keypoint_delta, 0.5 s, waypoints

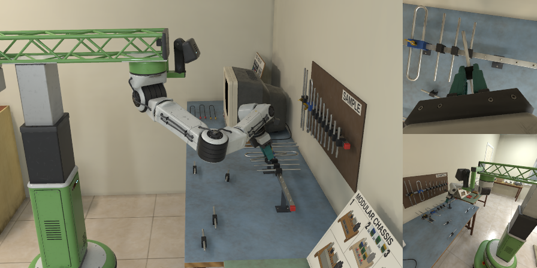R 272 776 1743, 40 90 16, 37 0 -93, 17. Base. Camera 978, -1 36 93, 100 2 0

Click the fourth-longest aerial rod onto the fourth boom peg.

R545537486520499461496498473
